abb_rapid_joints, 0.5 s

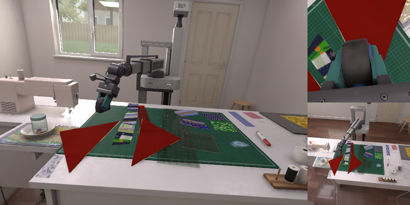R joints 19 125 125 -6 -58 11, 750 -260 919, 47 -26 -85, -48 -88 0, 32. Torso joints 604. Base. Camera 1492 -20 1187, -95 1 -31, -1 100 7
MoveAbsJ [19.2,125.0,125.0,-5.9,-58.2,11.3], vmax, fine, tool0;
g_MoveTo 31.9;
Set_torso [604.3];
Set_base [0.0,0.0,0.0];

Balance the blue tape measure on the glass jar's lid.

MoveAbsJ [26.3,167.1,167.1,-9.3,-58.6,17.0], vmax, fine, tool0;
g_MoveTo 0.0;
Set_base [0.0,-0.1,0.0];
